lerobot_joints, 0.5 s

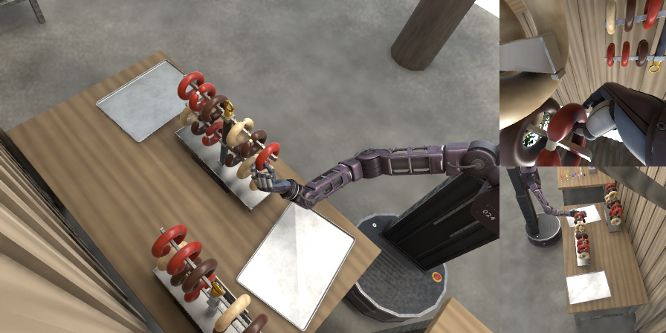R joints 25 48 -11 64 -88 -50 8, 512 -617 275, -10 -75 65, 99 -10 4, 11, tips 14 23 104, 13 55 105, 5 38 52, -9 36 47, -18 36 42. Torso joints 597. Base. Camera 983 -355 1158, -43 -27 -86, -68 72 12
{"j1.pos": 24.9, "j2.pos": 48.4, "j3.pos": -10.9, "j4.pos": 64.3, "j5.pos": -87.6, "j6.pos": -50.2, "j7.pos": 8.1, "grip.pos": 14, "thumb_x.pos": 14.0, "thumb_y.pos": 23.1, "thumb_z.pos": 104.1, "index_x.pos": 12.8, "index_y.pos": 55.4, "index_z.pos": 105.4, "middle_x.pos": 5.4, "middle_y.pos": 38.4, "middle_z.pos": 52.4, "ring_x.pos": -8.8, "ring_y.pos": 35.6, "ring_z.pos": 46.7, "little_x.pos": -18.4, "little_y.pos": 35.5, "little_z.pos": 42.4, "t1.pos": 597.3, "forward.pos": 0.0, "left.pos": 0.0, "turn_left.pos": 0.0}

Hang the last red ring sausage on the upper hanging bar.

{"j1.pos": 24.8, "j2.pos": 48.4, "j3.pos": -10.9, "j4.pos": 64.4, "j5.pos": -87.4, "j6.pos": -50.0, "j7.pos": 7.8, "grip.pos": 29, "thumb_x.pos": 13.0, "thumb_y.pos": 14.6, "thumb_z.pos": 104.1, "index_x.pos": 12.6, "index_y.pos": 63.9, "index_z.pos": 105.4, "middle_x.pos": 5.4, "middle_y.pos": 36.7, "middle_z.pos": 58.7, "ring_x.pos": -8.8, "ring_y.pos": 34.0, "ring_z.pos": 51.5, "little_x.pos": -18.4, "little_y.pos": 34.5, "little_z.pos": 45.4, "t1.pos": 597.3, "forward.pos": -0.1, "left.pos": -0.2, "turn_left.pos": 0.0}
